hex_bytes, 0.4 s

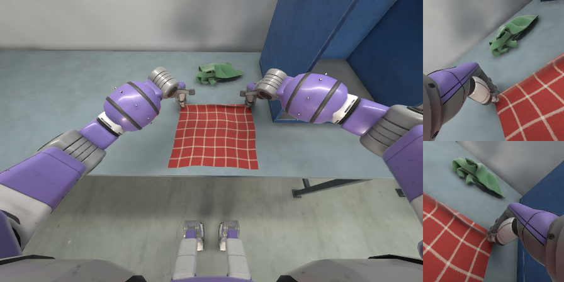R 167 490 452, 0 100 0, 0 0 100, 0, tips 15 39 125, 22 50 126, 4 46 125, -12 47 121. L -129 491 458, 0 100 0, 0 0 -100, 0, tips 13 -37 125, 21 -49 125, 4 -50 126, -12 -47 122. Base. Head 0 62. Camera 1322, 0 88 47, 100 0 0

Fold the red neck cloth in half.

807724639800800800FFF8008008008008008008008008008008008007F58E863D80E8047FEFFF800800800800800800800800800800800800800800800800800
